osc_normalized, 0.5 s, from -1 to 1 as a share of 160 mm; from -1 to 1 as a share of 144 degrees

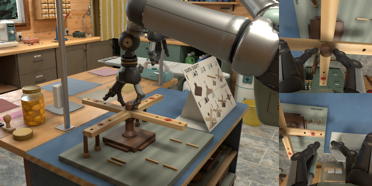R 549 -331 301, 1 0 -100, 0 -100 0, 28, tips 0 -24 145, 23 102 130, 0 22 146, -23 101 130. L 561 -96 177, 0 -1 -100, -98 18 0, 38, tips 0 29 145, 23 -100 132, 0 -27 146, -23 -98 133. Base. Camera 126 819 548, 38 -87 -31, -92 -40 2

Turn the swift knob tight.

[0.000, 0.000, 0.000, 0.000, 0.000, 0.000, 0.55, 0.000, 0.000, 0.000, 0.000, 0.000, 0.000, 0.000, 0.000, 0.000, 0.000, 0.000, 0.000, -0.001, -0.004, 0.002, 0.000, -0.002, -0.157, 0.64, 0.000, -0.055, -0.017, 0.000, 0.020, 0.025, 0.000, 0.076, -0.019, 0.000, 0.013, 0.012, 0.000, 0.000, 0.000]
